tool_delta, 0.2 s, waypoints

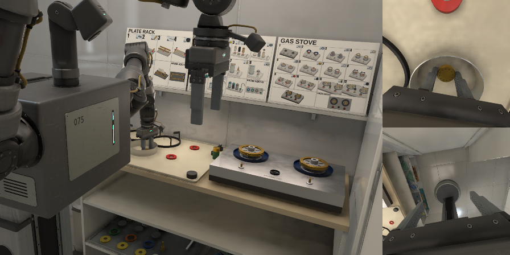R 39 152 597, 0 100 0, -35 0 -94, 110. L -196 613 1532, 0 100 0, -62 0 -78, 41. Base. Camera 631, 2 30 95, 100 -5 0

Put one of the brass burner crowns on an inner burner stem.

R500500500 L500501499500500500490 B500500500
